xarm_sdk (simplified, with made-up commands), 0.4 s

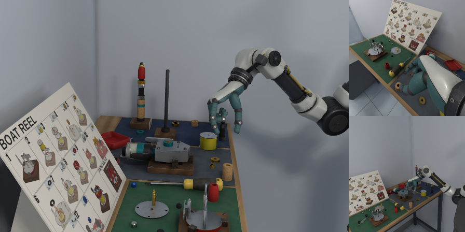R 532 -191 943, -2 45 -89, 100 4 0, 27, tips 15 18 125, 15 75 126, 6 44 75, -10 40 66, -22 39 59. Base. Camera 953 853 1334, -24 -92 -31, -97 24 4
arm.set_servo_cartesian([531.9, -190.9, 943.2, 179.9, -27.1, 92.4])
arm.set_gripper_position(238)
arm.move_thumb(15.3, 17.6, 124.6)
arm.move_index(15.5, 75.3, 125.9)
arm.move_middle(6.1, 43.6, 74.7)
arm.move_ring(-10.1, 39.7, 65.8)
arm.move_little(-21.7, 39.5, 59.2)
base.move(0.0, 0.0, 0.0)

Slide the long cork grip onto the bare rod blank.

arm.set_servo_cartesian([528.9, -184.5, 917.8, 179.9, -27.1, 92.4])
arm.set_gripper_position(235)
arm.move_thumb(15.2, 17.6, 124.6)
arm.move_middle(5.3, 43.7, 74.3)
arm.move_ring(-10.2, 39.7, 65.7)
arm.move_little(-21.5, 39.6, 59.2)
base.move(-0.2, 0.1, 0.0)
